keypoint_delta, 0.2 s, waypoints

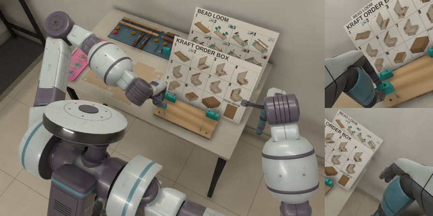R 331 941 547, -1 100 0, 47 0 88, 119, tips 21 -14 152, 30 130 154, 6 130 155. L -63 1136 746, 1 100 1, -38 1 -92, 2, tips 21 -42 153, 24 -72 155, 9 -56 79. Base. Camera 2068, -4 85 53, 100 5 0

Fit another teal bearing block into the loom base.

R500500500t500500500i500500500 L500507500502499504498499496t503483495i503517494m500500500 B500500500
